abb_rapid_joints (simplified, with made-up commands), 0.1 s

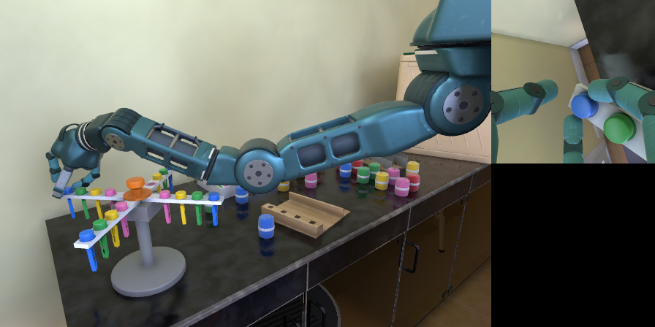R joints -42 65 49 -29 -40 -153, 687 471 217, 57 26 -78, -71 -32 -62, 32, tips 0 -24 152, 21 12 152, -21 12 152. Torso joints 456. Base. Camera -79 630 475, 69 -65 -32, -70 -72 -4
MoveAbsJ [-42.5,64.9,49.3,-28.9,-39.9,-153.1], v10, fine, tool0;
g_MoveTo 31.6;
Set_thumb [0.0,-24.3,152.1];
Set_index [20.8,12.0,152.3];
Set_middle [-20.7,12.0,152.5];
Set_torso [456.1];
Set_base [0.0,0.0,0.0];

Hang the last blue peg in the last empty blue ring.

MoveAbsJ [-42.5,64.9,49.4,-28.9,-40.0,-153.1], v10, fine, tool0;
g_MoveTo 36.1;
Set_thumb [0.0,-25.4,152.3];
Set_index [23.0,13.8,152.6];
Set_middle [-23.3,13.4,152.8];
